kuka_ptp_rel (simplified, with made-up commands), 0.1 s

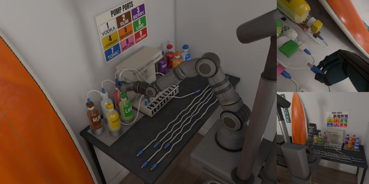R joints 5 28 20 105 0 -38 -93, 664 107 308, 91 -40 -11, 41 91 5, 8, tips 12 28 104, 20 49 106, 5 47 105. Torso joints 577. Base. Camera -172 797 1072, 56 -55 -62, -75 -65 -11

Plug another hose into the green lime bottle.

PTP_REL {A1 -0.23, A2 1.20, A3 -0.20, A4 0.15, A5 -0.19, A6 -1.32, A7 -0.13}
GRIP(0.0)
